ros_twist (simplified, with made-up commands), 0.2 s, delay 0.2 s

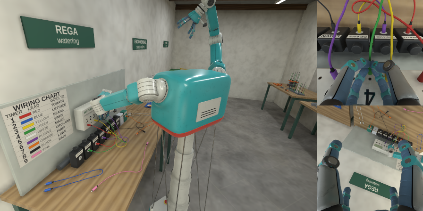R 287 -183 875, 57 28 -77, -26 95 15, 126, tips 0 -73 123, 72 0 123, 0 72 123, -72 0 123. L 584 329 207, 19 14 -97, -98 11 -18, 6, tips 0 6 121, 7 0 122, 0 -14 125, -13 0 125. Base. Camera -561 677 777, 73 -58 -36, -60 -80 5

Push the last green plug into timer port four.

right_twist: {linear: {x: 0.000, y: 0.000, z: 0.000}, angular: {x: 0.00, y: 0.00, z: 0.00}}
right_gripper: {position: 0.126}
right_thumb: {thumb_x: 0.000, thumb_y: 0.000, thumb_z: 0.000}
right_index: {index_x: 0.000, index_y: 0.000, index_z: 0.000}
right_middle: {middle_x: 0.000, middle_y: 0.000, middle_z: 0.000}
right_ring: {ring_x: 0.000, ring_y: 0.000, ring_z: 0.000}
left_twist: {linear: {x: 0.026, y: 0.016, z: 0.000}, angular: {x: 0.00, y: 0.00, z: 0.00}}
left_gripper: {position: 0.000}
left_thumb: {thumb_x: 0.000, thumb_y: 0.000, thumb_z: 0.000}
left_index: {index_x: 0.000, index_y: 0.000, index_z: 0.000}
left_middle: {middle_x: 0.000, middle_y: 0.000, middle_z: 0.000}
left_ring: {ring_x: 0.000, ring_y: 0.000, ring_z: 0.000}
cmd_vel: {linear: {x: 0.000, y: 0.000}, angular: {z: 0.00}}
